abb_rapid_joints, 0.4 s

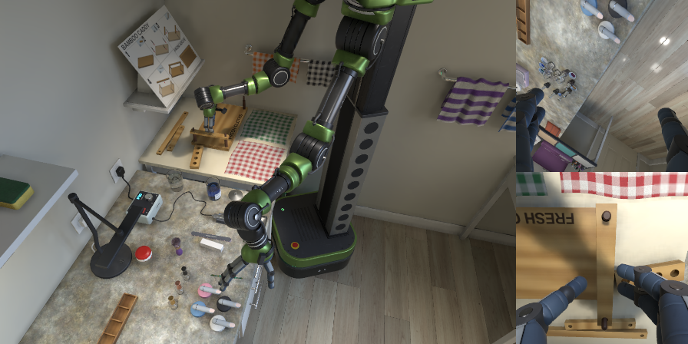R joints -8 15 73 -37 -107 -65, 531 -221 132, 2 -3 -100, 36 93 -2, 34, tips 0 -26 145, 12 25 147, -12 25 147. L joints 41 34 68 -28 -105 -41, 532 686 280, 33 34 -88, -94 6 -33, 126, tips 0 75 145, 12 -74 147, -12 -74 147. Torso joints 812. Base. Camera 603 1122 1219, -15 -67 -73, -98 22 0
T_ROB_R: MoveAbsJ [-8.4,15.2,73.2,-37.1,-106.7,-64.8], vmax, fine, tool0;
T_ROB_R: g_MoveTo 34.1;
T_ROB_R: Set_thumb [0.0,-26.0,145.4];
T_ROB_R: Set_index [11.5,25.2,146.7];
T_ROB_R: Set_middle [-11.5,25.1,146.7];
T_ROB_L: MoveAbsJ [41.0,34.1,68.3,-28.2,-104.6,-40.6], vmax, fine, tool0;
T_ROB_L: g_MoveTo 126.1;
T_ROB_L: Set_thumb [0.0,75.2,145.4];
T_ROB_L: Set_index [11.5,-74.1,146.5];
T_ROB_L: Set_middle [-11.5,-74.1,146.5];
Set_torso [812.0];
Set_base [0.0,0.0,0.0];

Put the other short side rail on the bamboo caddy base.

T_ROB_R: MoveAbsJ [-9.1,10.7,79.1,-44.4,-94.0,-77.9], vmax, fine, tool0;
T_ROB_R: g_MoveTo 28.4;
T_ROB_R: Set_thumb [0.0,-23.9,144.9];
T_ROB_R: Set_index [11.5,23.1,146.2];
T_ROB_R: Set_middle [-11.5,23.5,146.2];
Set_base [-0.1,-0.1,0.0];
